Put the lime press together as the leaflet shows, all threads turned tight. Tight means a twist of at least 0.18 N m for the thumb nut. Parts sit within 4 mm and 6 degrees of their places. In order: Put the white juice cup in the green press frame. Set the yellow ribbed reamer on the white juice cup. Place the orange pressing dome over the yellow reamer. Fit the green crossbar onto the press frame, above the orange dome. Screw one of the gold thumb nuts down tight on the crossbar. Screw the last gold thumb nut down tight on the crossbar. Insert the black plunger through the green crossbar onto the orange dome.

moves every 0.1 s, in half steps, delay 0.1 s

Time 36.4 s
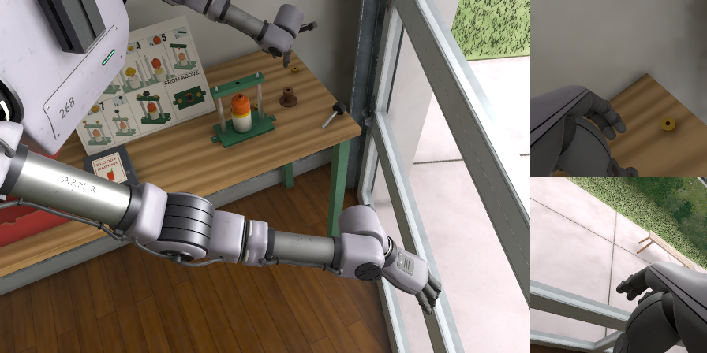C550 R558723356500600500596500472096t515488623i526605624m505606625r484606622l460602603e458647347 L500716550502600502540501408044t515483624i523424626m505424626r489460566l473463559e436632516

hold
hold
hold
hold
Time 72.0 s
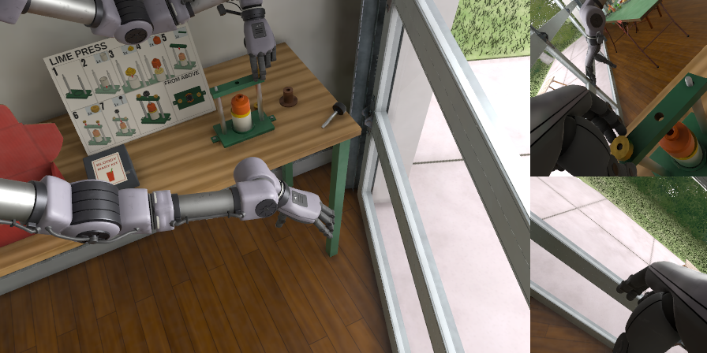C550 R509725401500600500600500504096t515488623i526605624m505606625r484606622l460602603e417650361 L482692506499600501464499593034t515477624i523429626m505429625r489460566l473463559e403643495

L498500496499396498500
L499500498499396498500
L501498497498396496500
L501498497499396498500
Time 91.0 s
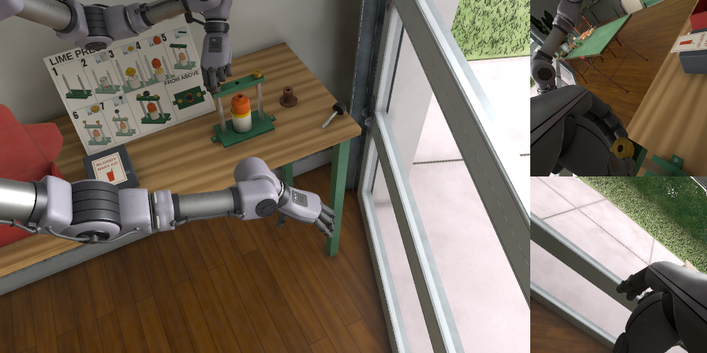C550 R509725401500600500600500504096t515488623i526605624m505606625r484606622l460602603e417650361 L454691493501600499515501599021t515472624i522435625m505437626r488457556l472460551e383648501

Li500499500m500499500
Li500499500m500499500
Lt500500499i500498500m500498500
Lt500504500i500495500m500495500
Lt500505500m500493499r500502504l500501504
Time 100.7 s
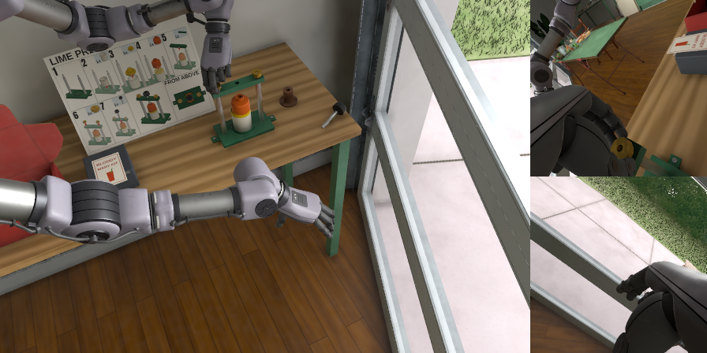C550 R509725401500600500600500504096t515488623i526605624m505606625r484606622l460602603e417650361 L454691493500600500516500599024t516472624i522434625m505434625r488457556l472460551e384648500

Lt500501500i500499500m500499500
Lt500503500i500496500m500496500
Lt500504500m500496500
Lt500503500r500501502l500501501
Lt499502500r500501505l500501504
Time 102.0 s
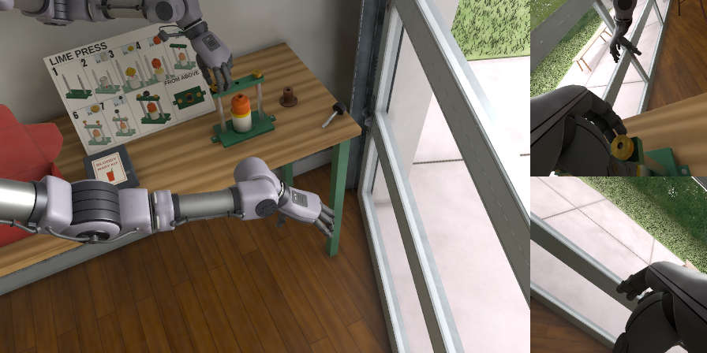C550 R509725401500600500600500504096t515488623i526605624m505606625r484606622l460602603e417650361 L454691494499600501416499555032t515477624i523429625m505429625r489460566l473462559e353638513

L501500493499392498500
L503500497501392497500
L502498499501390497500
L500500500502392499500
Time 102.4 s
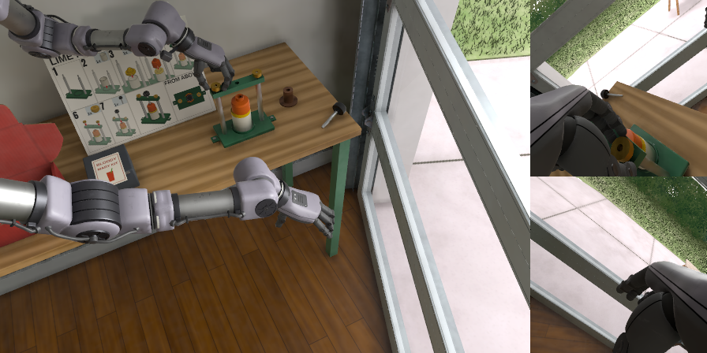C550 R509725400500600500600500504096t515488623i526605624m505606625r484606622l460602603e417650361 L454691493500600499403500478032t515477624i523429625m505429625r489460566l473462559e350659488

L500500500501390502500
L501500497501388502500
L501500497501402502500t500497500i500503500m500503500
L501498497503426501500t500496500i500505500m500505500
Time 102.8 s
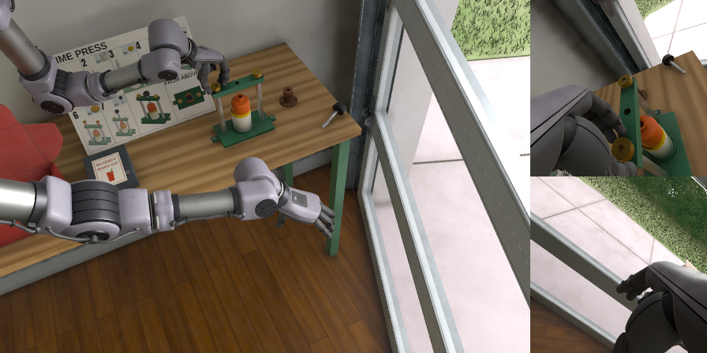C550 R509725400500600500600500504096t515488623i526605624m505606625r484606622l460602603e417650361 L454691493501600499449499414032t515477624i523429625m505429625r489460566l473462559e366670459

L500498500503450501500m500505500
L500500500501472502500t500497500i500505500m500505500
Lt500497500i500505500m500505500
L500500500501500502500t500497500i500500499m500501500
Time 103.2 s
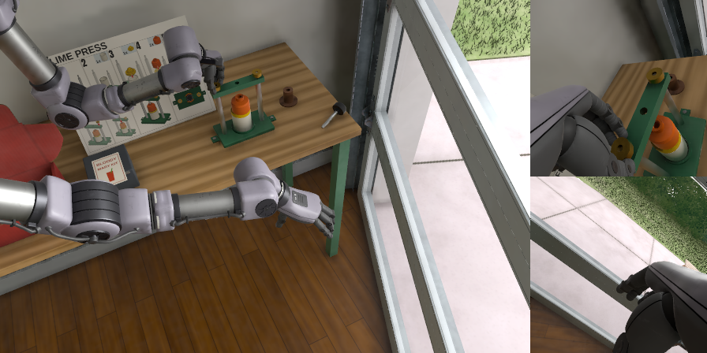C550 R509725401500600500600500504096t515488623i526605624m505606625r484606622l460602603e417650361 L455691493501600500479500402023t515473624i522435626m505434626r489460566l473462559e373670455

L499502498501514502500t501495499i500502499m500502499
L499502498500528500500t501489497i500505498m500505497r500500497l500500498
L498500501500552500500t501484495i499509498m500509496
L498500501500580500500r500500497l500500497
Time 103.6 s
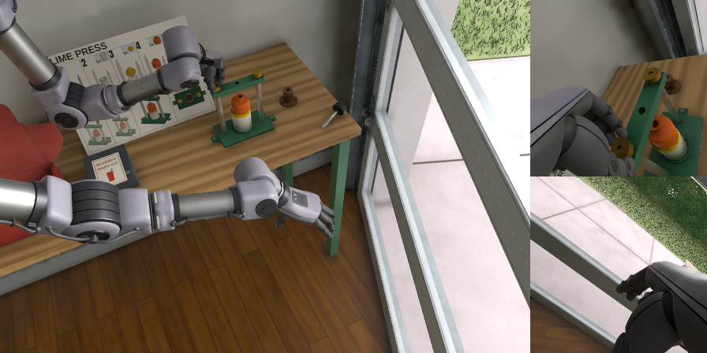C550 R509725401500600500600500504096t515488623i526605624m505606625r484606622l460602603e417650361 L455691493500600500464500407021t516471624i522435625m505435625r489460565l473462558e368671458

L498500501500598500500i499509498r500500497
L498500501499604498500l500500498
L498500501499604498500r500500497l500500498
L498500501499604498500r500500497l500500498
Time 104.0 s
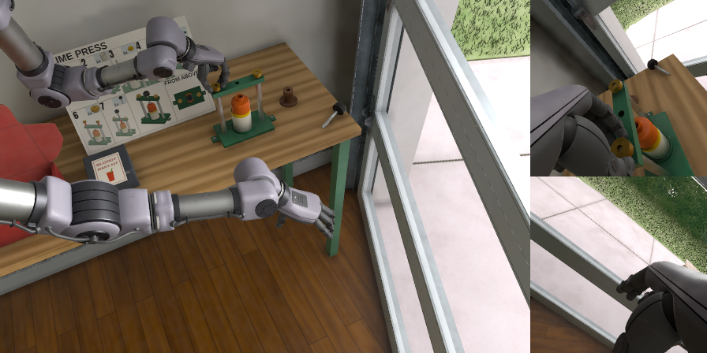C550 R509725400500600500600500504096t515488623i526605624m505606625r484606622l460602603e417650361 L454691493500600500411500454020t515471624i522436625m505436625r489460561l473462556e352662483

L498500501498606501500
L498500501498604501500r500499497l500499498
L499500503497602499500
L499500503498604501500
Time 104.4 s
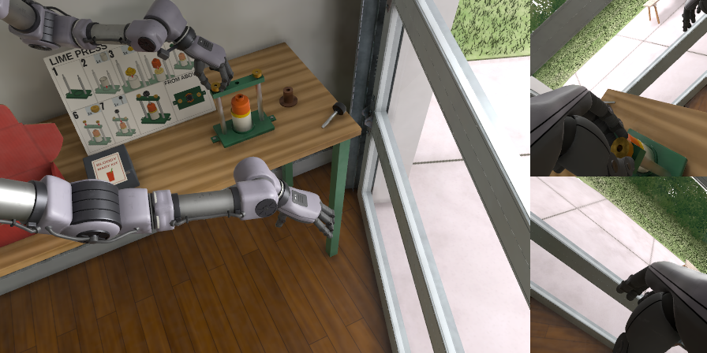C550 R509725401500600500600500504096t515488623i526605624m505606625r484606622l460602603e417650361 L454691493500600501405500530020t515471624i522436625m505436625r488459558l473461553e351640511

L500500504500604500500r500499499l500499498
L501500502498604501500
L501500502498604501500
L501500502498604501500
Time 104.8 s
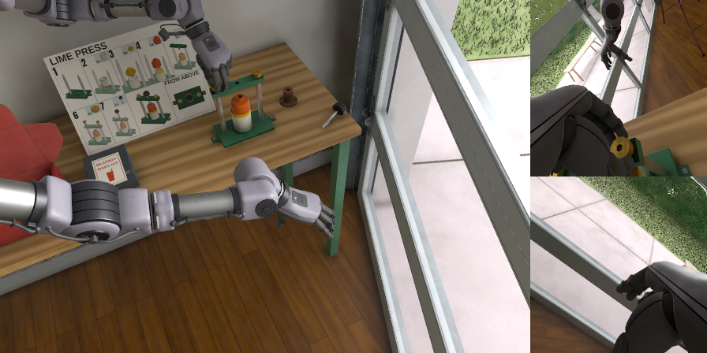C550 R509725401500600500600500504096t515488623i526605624m505606625r484606622l460602603e417650361 L454691493500600501445499584020t515471624i522435625m505436625r488458556l472460551e362639513

L501500502500594500500
L502500499501568502500
L500500500501540502500t500493498i500505499m500504499
L500500500501518502500t500499500i500499500m500499500
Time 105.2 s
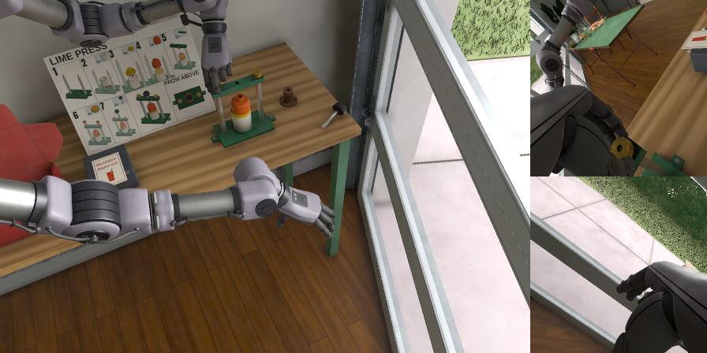C550 R509725401500600500600500504096t515488623i526605624m505606625r484606622l460602603e417650361 L454691493501600500510500599020t515471624i522436625m505436625r488458556l472460551e382648501

L500500500501508502500t500501500
Li500499500m500499500
Li500499500m500499500
Lt500501500i500499500m500499500
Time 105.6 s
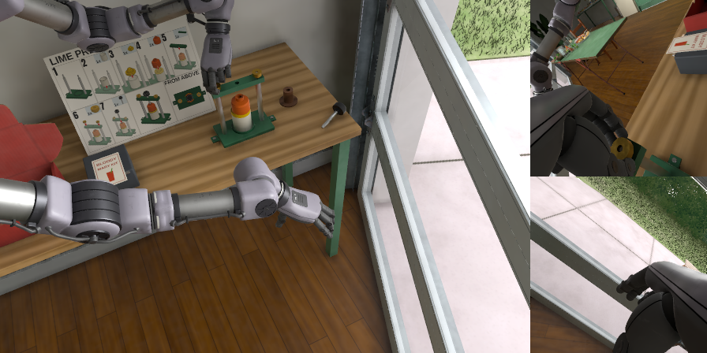C550 R509725401500600500600500504096t515488623i526605624m505606625r484606622l460602603e417650361 L454691493500600500516500599024t515473624i522434625m505434625r488458556l472460551e384648500

Lt500504500i500496500m500496500
Lm500496500
Li500496500r500501501l500501501
L500500500500492500500r500501505l500501504
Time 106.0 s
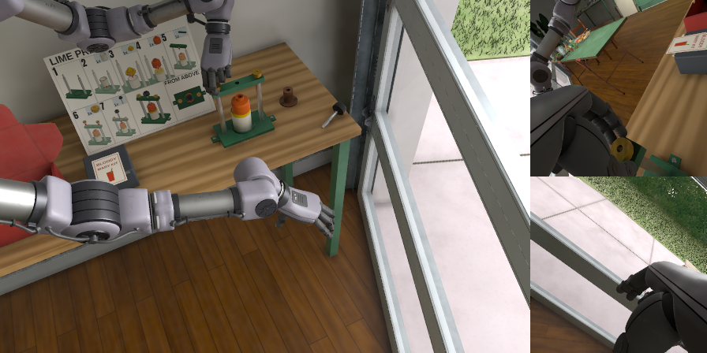C550 R509725401500600500600500504096t515488623i526605624m505606625r484606622l460602603e417650361 L454691493500600500516500599031t515477624i523430626m505430625r488458556l472460551e384648500

L500500500500454500500i500499500l501502505
L498500501500416500500r500501506l500502505
L496500502500396500500r500501505l500501505
L498500501499392498500r500501504
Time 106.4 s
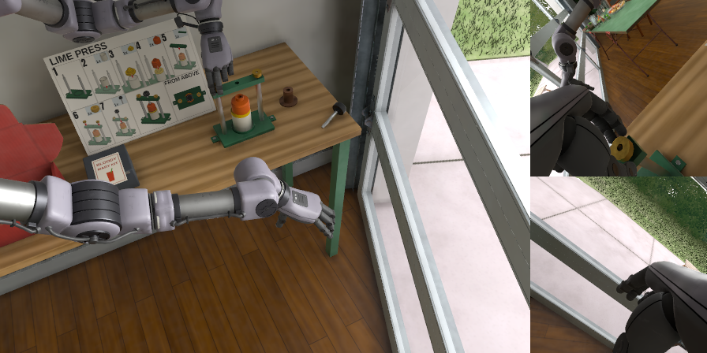C550 R509725401500600500600500504096t515488623i526605624m505606625r484606622l460602603e417650361 L454692494499600501465499594032t515477624i523429626m505430625r489460563l473463557e369642509

L501500497499390498500r500500503
L500500496499392498500
L500500494498394496500
L500498496498394496500
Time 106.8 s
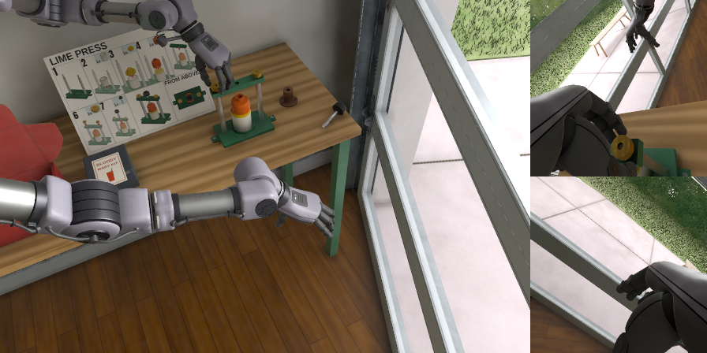C550 R509725401500600500600500504096t515488623i526605624m505606625r484606622l460602603e417650361 L454692493499600500408499540033t515477624i523429626m505430625r489460566l473463559e352640511

L501498497498392496500
L503500497501392497500
L502500499502392499500
L501500497501390502500
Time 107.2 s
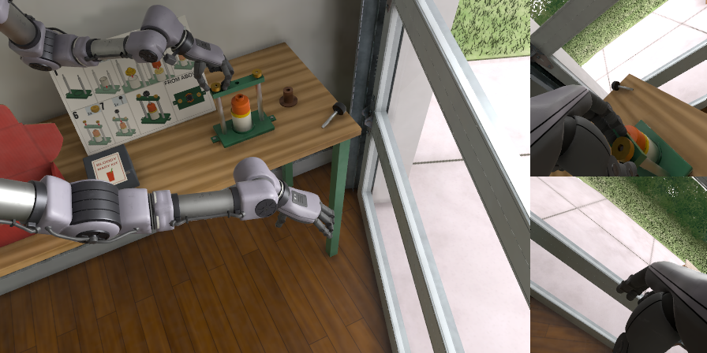C550 R509725400500600500600500504096t515488623i526605624m505606625r484606622l460602603e417650361 L454691493501600499408500462033t515477624i523429626m505430625r489460566l473463559e351661485

L500500500501390502500
L502500499503396501500i500502500m500502500
L501500497503414501500t500496500i499506500m500505500
L501500497501438502500
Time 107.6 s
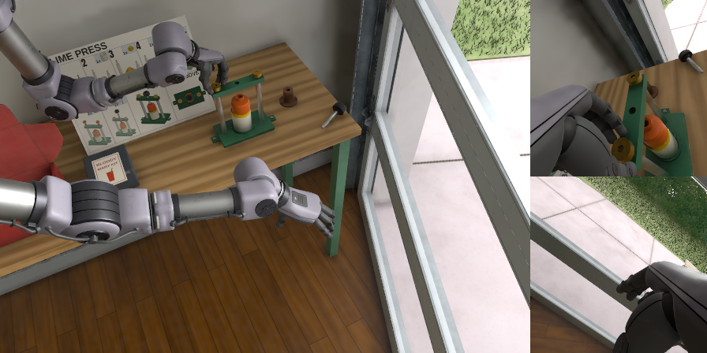C550 R509725400500600500600500504096t515488623i526605624m505606625r484606622l460602603e417650361 L455691493501600499458500409030t515476624i522431626m505432625r489460566l473463559e367670458

L500500500501462502500i499506500m500505500
L500498500501482502500t500497501i500501500m500505500
L499500498501496502500m500501500
L497502499501508502500t500496500m500500499
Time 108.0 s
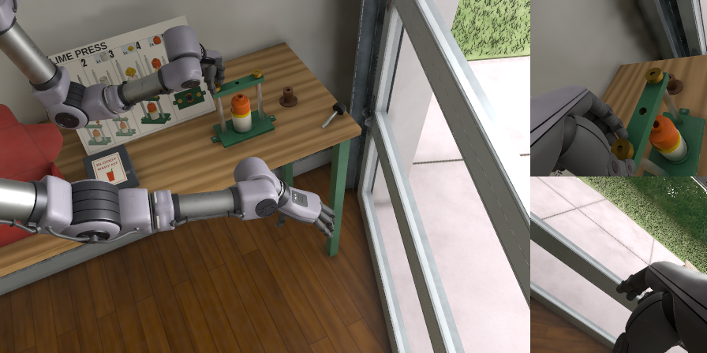C550 R509725401500600500600500504096t515488623i526605624m505606625r484606622l460602603e417650361 L455691493500600500475500403024t515473625i522434626m505435626r489460566l473463559e372671455

L497502499500522500500t500495498i500506498m500504498r500500499
L498500501500538500500t500489496i499510497m500508497r500500497l500500498
L498500501500566500500t500490497i499510498
L498500501500590500500t500488497i499509498m500508498r500500497l500500497
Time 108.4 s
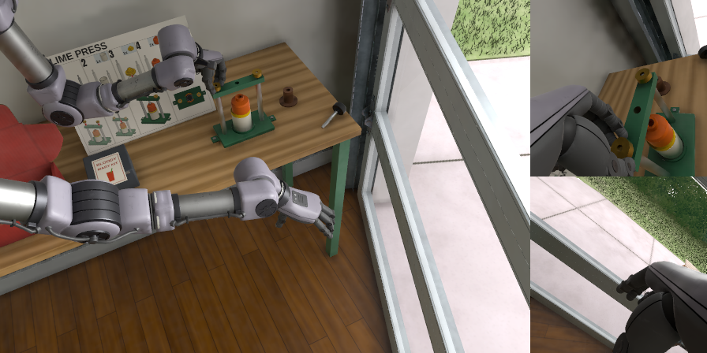C550 R509725400500600500600500504096t515488623i526605624m505606625r484606622l460602603e417650361 L455691493500600500447500415021t516472624i522436625m505436625r489460564l473462558e365670461

L498500501499600498500t500486496m500508497r500500497
L498500501499602498500t501484495i499510497l500500498
L496500502500604500500i499509497r500500497l500500498
L496500502500604500500r500500497l500500498
